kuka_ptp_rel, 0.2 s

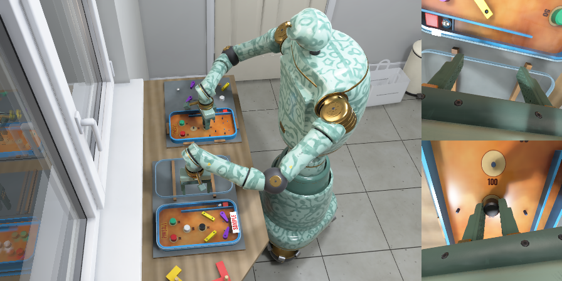R joints 55 35 -62 104 97 -120 91, 453 -167 35, 0 1 -100, 13 -99 -1, 22. L joints 65 25 -49 73 99 -128 -19, 579 217 90, -1 0 -100, 99 -14 -1, 84. Torso joints 302. Base. Camera 735 1130 1425, -15 -65 -75, -97 23 0

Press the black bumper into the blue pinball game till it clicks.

R: PTP_REL {A1 -0.95, A2 -0.37, A3 0.08, A4 -0.92, A5 -1.61, A6 1.11, A7 -1.28}
R: GRIP(0.0)
L: PTP_REL {A1 0.04, A2 -0.12, A3 0.02, A4 -0.27, A5 -0.11, A6 0.06, A7 -0.17}
